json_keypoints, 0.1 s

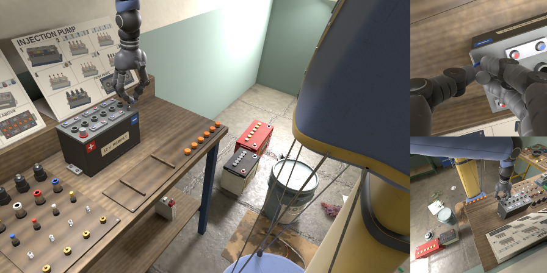R 741 -34 1032, 1 3 -100, 49 87 3, 6, tips 0 -14 176, 15 11 177, -15 17 178. Base. Camera 167 704 1565, 28 -74 -61, -91 -41 9
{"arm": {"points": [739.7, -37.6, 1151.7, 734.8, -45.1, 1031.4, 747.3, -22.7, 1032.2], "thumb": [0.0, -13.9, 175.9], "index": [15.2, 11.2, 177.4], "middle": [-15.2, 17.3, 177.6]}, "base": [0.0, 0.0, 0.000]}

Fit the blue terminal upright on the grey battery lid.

{"arm": {"points": [744.5, -22.3, 1148.6, 741.0, -27.0, 1028.3, 750.7, -9.5, 1029.0], "thumb": [0.0, -3.0, 171.1], "index": [15.2, 4.7, 174.7], "middle": [-15.2, 6.6, 173.7]}, "base": [0.0, -0.1, -0.001]}
